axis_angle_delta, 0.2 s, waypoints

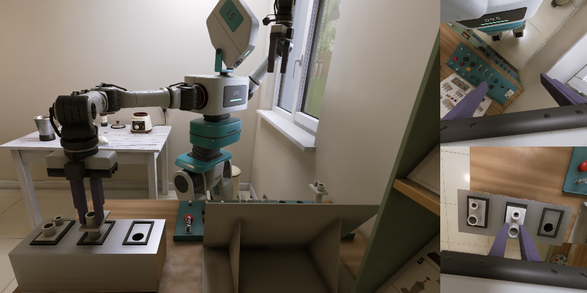R 215 -733 183, 0 0 -100, 77 64 0, 25. L 320 40 546, 0 0 -100, 0 100 0, 128. Base. Camera 720 -933 539, -54 78 -33, 81 59 5

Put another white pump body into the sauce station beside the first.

right position: 0.0 0.0 -1.8; rotation: -0.30 -0.94 -0.18 0.2; gripper: 0.0
left position: 0.0 0.0 0.0
base: 0.0 0.0 0.0
